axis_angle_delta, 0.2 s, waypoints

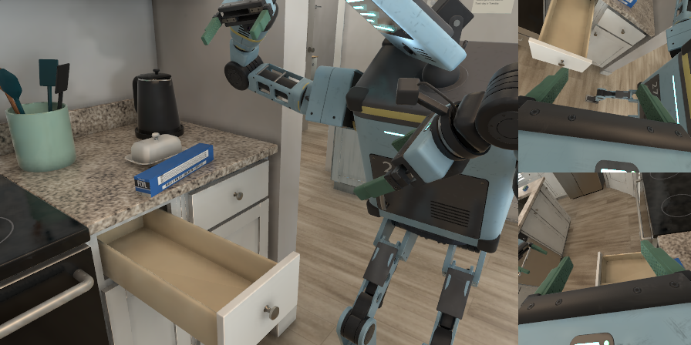R 366 -371 1278, 82 22 -53, 17 -98 -13, 110. L 463 24 1111, -30 -74 -61, -93 7 37, 110. Camera 1008 211 1328, -73 -57 -39, -62 79 1

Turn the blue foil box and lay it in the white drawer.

right gripper: 8.8
